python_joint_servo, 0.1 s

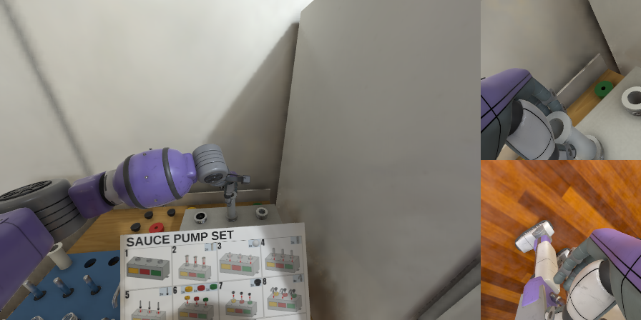R joints -11 29 -45 52 7 21 -152, -28 -214 491, 75 43 -51, -60 12 -79, 30, tips 15 25 124, 21 69 125, 4 69 126, -12 70 122. L joints 102 43 -76 105 47 -79 64, 582 133 995, 4 0 -100, -100 -2 -4, 21, tips 15 -28 124, 24 -64 125, 6 -64 125, -10 -43 56. Torso joints 440. Base. Camera 173 18 1354, 88 17 -45, 20 -98 0
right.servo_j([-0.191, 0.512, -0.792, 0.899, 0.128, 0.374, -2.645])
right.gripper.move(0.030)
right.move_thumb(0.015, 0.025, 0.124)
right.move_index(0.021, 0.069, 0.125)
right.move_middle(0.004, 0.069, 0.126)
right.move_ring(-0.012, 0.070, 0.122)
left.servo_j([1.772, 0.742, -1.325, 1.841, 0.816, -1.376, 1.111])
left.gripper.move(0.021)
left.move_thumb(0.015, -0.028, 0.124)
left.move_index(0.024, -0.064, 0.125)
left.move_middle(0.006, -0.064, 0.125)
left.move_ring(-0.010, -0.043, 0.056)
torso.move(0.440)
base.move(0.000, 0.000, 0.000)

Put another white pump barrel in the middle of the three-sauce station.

left.servo_j([1.759, 0.746, -1.331, 1.853, 0.791, -1.369, 1.124])
left.gripper.move(0.007)
left.move_thumb(0.017, -0.049, 0.117)
left.move_index(0.022, -0.052, 0.121)
left.move_middle(0.006, -0.054, 0.121)
